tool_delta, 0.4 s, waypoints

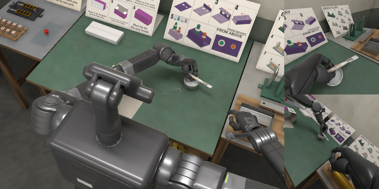R 374 1038 601, -7 98 21, 2 -21 98, 0, tips 32 78 95, 29 110 121, 5 40 64, -10 38 59, -22 37 54. L 251 1113 910, 33 87 -38, -76 0 -65, 0, tips 15 -42 123, 23 -54 125, 6 -54 124, -10 -42 60, -21 -40 55. Base. Camera 1976, 1 81 59, 100 -1 0

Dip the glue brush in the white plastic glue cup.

R500500500t500500501i500500500m500500500r500500500l500500500 L498500499500501500500t500499500i500501500m500500500r500500500l500500500 B500500500
